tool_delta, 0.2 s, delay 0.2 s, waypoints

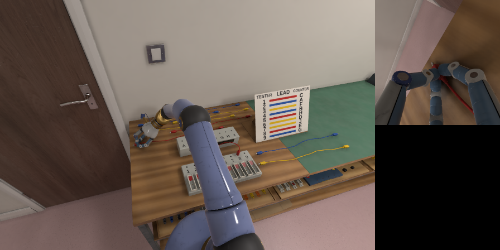R -263 689 578, -69 70 -19, 67 71 19, 3, tips 0 -4 142, 12 3 145, -11 3 145. Base. Head -15 44. Camera 1509, 0 69 72, 100 0 0

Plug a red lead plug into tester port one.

R500489490500501501512t500513491i472488480m528489479 B500500500
